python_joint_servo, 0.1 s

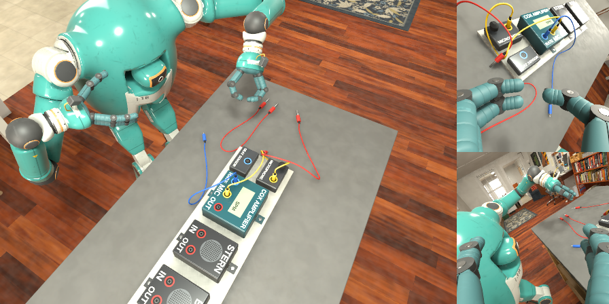R joints 37 41 37 135 129 -86 93, 301 -175 263, 0 99 -13, 92 -6 -40, 126, tips 0 -75 146, 12 74 147, -12 74 147. L joints 67 84 -25 132 -92 56 -43, 478 143 168, 45 -58 -68, -45 -81 38, 22, tips 0 20 130, 12 -18 131, -12 -19 130. Torso joints 408. Base. Camera 948 -368 849, -43 40 -81, 67 74 1
right.servo_j([0.641, 0.708, 0.651, 2.361, 2.254, -1.506, 1.624])
right.gripper.move(0.126)
right.move_thumb(0.000, -0.075, 0.146)
right.move_index(0.012, 0.074, 0.147)
right.move_middle(-0.012, 0.074, 0.147)
left.servo_j([1.173, 1.474, -0.445, 2.299, -1.609, 0.985, -0.752])
left.gripper.move(0.022)
left.move_thumb(0.000, 0.020, 0.130)
left.move_index(0.012, -0.018, 0.131)
left.move_middle(-0.012, -0.019, 0.130)
torso.move(0.408)
base.move(0.000, 0.000, 0.000)

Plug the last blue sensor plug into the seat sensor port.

right.servo_j([0.640, 0.707, 0.652, 2.360, 2.254, -1.507, 1.623])
left.servo_j([1.443, 1.255, -0.637, 2.234, -1.564, 1.324, -0.675])
left.gripper.move(0.021)
left.move_index(0.012, -0.019, 0.131)
